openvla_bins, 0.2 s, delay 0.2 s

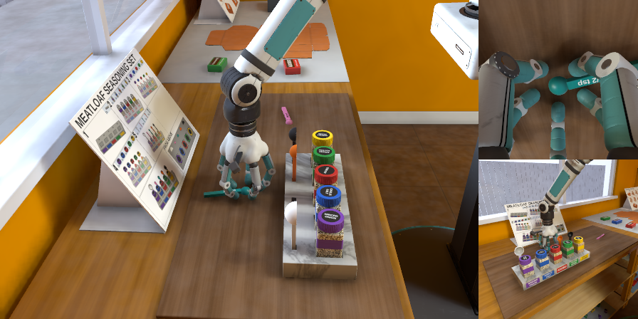R 15 64 1097, 5 84 53, -42 -47 78, 48, tips 0 -32 146, 31 -10 146, 19 26 146, -18 25 146, -30 -10 146. Base. Camera 660, -4 -85 -53

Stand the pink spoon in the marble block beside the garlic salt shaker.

128 126 127 128 128 128 95 128 127 128 128 128 128 128 128 128 128 129 128 128 128 128 128 128 128
